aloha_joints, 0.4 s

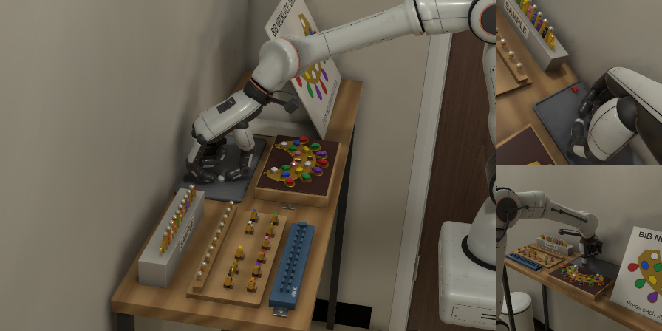R joints -1 10 104 15 40 -52, 664 81 856, 0 -1 -100, 90 43 -1, 6, tips 24 47 155, 25 87 157, 9 62 105, -14 57 93, -30 56 84. Torso joints 319. Base. Camera 338 1573 1685, 16 -87 -46, -98 -19 4
[-0.015, 0.180, 1.811, 0.264, 0.697, -0.906, 0.05, 0.024, 0.047, 0.155, 0.025, 0.087, 0.157, 0.009, 0.062, 0.105, -0.014, 0.057, 0.093, -0.030, 0.056, 0.084, 0.319, 0.000, 0.000, 0.000]

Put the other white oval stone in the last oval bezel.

[-0.003, 0.186, 1.796, 0.288, 0.734, -0.983, 0.05, 0.024, 0.047, 0.155, 0.025, 0.086, 0.157, 0.009, 0.061, 0.105, -0.014, 0.057, 0.093, -0.030, 0.055, 0.084, 0.319, 0.000, 0.000, 0.000]
